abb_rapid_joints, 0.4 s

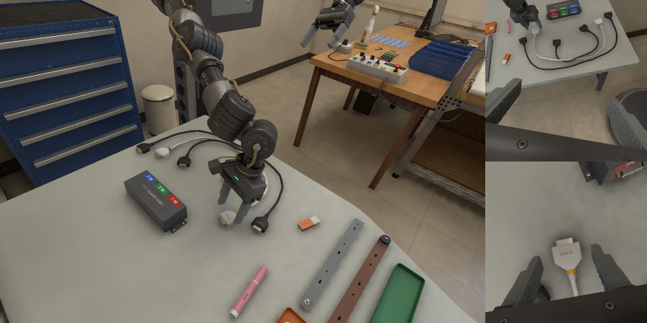R joints 68 20 -23 12 -42 -74 -51, 679 -480 43, -4 -31 -95, -99 13 0, 62. L joints 90 31 -75 105 -58 14 -120, 521 13 332, 1 -73 -68, -93 25 -28, 110. Torso joints 732. Camera 959 -767 557, -50 56 -66, 69 72 9
T_ROB_R: MoveAbsJ [67.6,19.5,-23.2,11.9,-41.5,-73.5,-50.9], vmax, fine, tool0;
T_ROB_R: g_MoveTo 62.0;
T_ROB_L: MoveAbsJ [90.0,30.6,-74.8,105.0,-58.0,13.8,-120.2], vmax, fine, tool0;
T_ROB_L: g_MoveTo 110.0;
Set_torso [732.4];

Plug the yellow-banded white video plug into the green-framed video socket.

T_ROB_R: MoveAbsJ [64.4,19.1,-20.9,12.9,-31.5,-72.6,-60.3], vmax, fine, tool0;
T_ROB_L: MoveAbsJ [90.1,30.6,-74.7,105.0,-58.0,13.8,-120.1], vmax, fine, tool0;
